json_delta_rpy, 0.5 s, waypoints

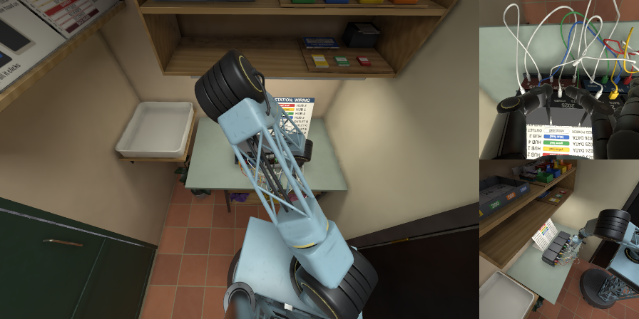R 581 103 166, 34 4 -94, -18 98 -2, 23, tips 0 -24 176, 30 125 157, 0 22 178, -30 123 159. Base. Camera 8 223 998, 53 16 -83, 28 -96 0

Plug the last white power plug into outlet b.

{"arm": {"position": {"x": -16.3, "y": 47.4, "z": -52.7}, "rotation": {"roll": 1.9, "pitch": 5.9, "yaw": -19.2}, "thumb": {"thumb_x": 0.0, "thumb_y": 0.5, "thumb_z": -0.1}, "index": {"index_x": 0.0, "index_y": -0.1, "index_z": 0.1}, "middle": {"middle_x": 0.0, "middle_y": 0.1, "middle_z": -0.1}, "ring": {"ring_x": 0.0, "ring_y": 4.0, "ring_z": -4.0}}}
